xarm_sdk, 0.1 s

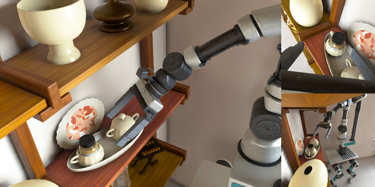R 437 288 1222, 53 55 -64, 72 -69 0, 128. Camera 12 817 1826, 42 -70 -58, -87 -48 -6
arm.set_servo_cartesian([437.0, 288.5, 1221.6, 179.8, -50.1, 46.2])
arm.set_gripper_position(850)

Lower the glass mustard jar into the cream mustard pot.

arm.set_servo_cartesian([434.7, 288.8, 1221.4, 179.9, -49.8, 46.1])
